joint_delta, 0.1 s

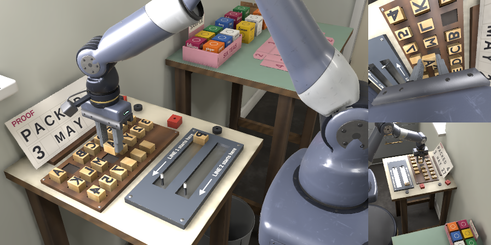R joints -16 45 78 0 57 -73, 542 140 63, 0 0 -100, 100 -1 0, 33. Torso joints 459. Base. Camera 37 655 607, 42 -71 -57, -86 -50 -1

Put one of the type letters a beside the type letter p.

R531446599498457470492 B500500500
